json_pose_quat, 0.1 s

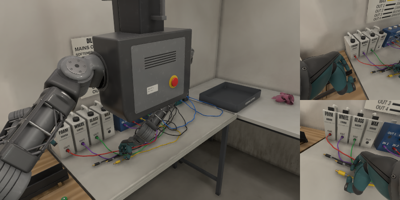R 252 -40 27, 5 38 -92, 99 -13 0, 11, tips 17 29 106, 18 66 108, 6 44 74, -10 41 66. L 301 274 249, -20 -41 -89, -98 8 18, 11, tips 17 -29 106, 17 -66 108, 7 -43 74, -10 -40 66. Base. Camera -588 515 789, 68 -62 -39, -69 -73 -3
{"right": {"position": [0.252, -0.040, 0.027], "rotation": [0.131, -0.736, -0.648, -0.148], "gripper": 0.011, "thumb": [0.017, 0.029, 0.106], "index": [0.018, 0.066, 0.108], "middle": [0.006, 0.044, 0.074], "ring": [-0.010, 0.041, 0.066]}, "left": {"position": [0.301, 0.274, 0.249], "rotation": [0.218, 0.675, -0.701, 0.081], "gripper": 0.011, "thumb": [0.017, -0.029, 0.106], "index": [0.017, -0.066, 0.108], "middle": [0.007, -0.043, 0.074], "ring": [-0.010, -0.040, 0.066]}, "base": [0.000, 0.000, 0.000]}

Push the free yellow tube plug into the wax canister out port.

{"right": {"position": [0.254, -0.037, 0.026], "rotation": [0.131, -0.737, -0.646, -0.148], "thumb": [0.018, 0.029, 0.106], "index": [0.017, 0.065, 0.108]}, "left": {"thumb": [0.016, -0.029, 0.106], "index": [0.017, -0.065, 0.108], "middle": [0.007, -0.044, 0.073], "ring": [-0.010, -0.040, 0.065]}, "base": [0.000, 0.000, 0.001]}
